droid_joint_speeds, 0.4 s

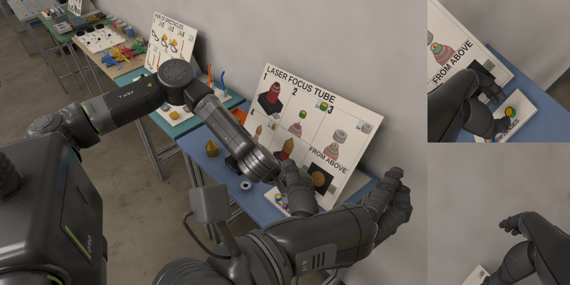R joints 63 61 -22 131 -129 67 -58, 470 -213 472, 59 79 -17, 80 -59 6, 96, tips 15 -12 123, 21 106 124, 4 106 125, -13 107 122, -28 104 102. L joints 96 16 -114 87 56 -63 92, 562 33 57, 0 0 -100, -99 -10 0, 27, tips 15 -26 125, 24 -68 126, 7 -68 125, -10 -41 66, -21 -39 59. Torso joints 325. Base. Camera 297 -415 756, 11 74 -66, 95 -27 -14

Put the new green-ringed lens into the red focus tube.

[0.00, 0.00, 0.00, 0.00, 0.00, 0.00, 0.00, 0.00, 0.000, 0.000, 0.000, 0.000, 0.000, 0.000, 0.000, 0.000, 0.000, 0.000, 0.000, 0.000, 0.000, 0.000, 0.000, -0.12, -0.02, -0.03, -0.07, -0.12, 0.05, 0.05, 0.71, 0.000, 0.000, 0.000, 0.000, 0.000, 0.000, 0.000, 0.000, 0.000, 0.000, 0.000, 0.000, 0.000, 0.000, 0.000, 0.000, 0.000, 0.000, 0.000]
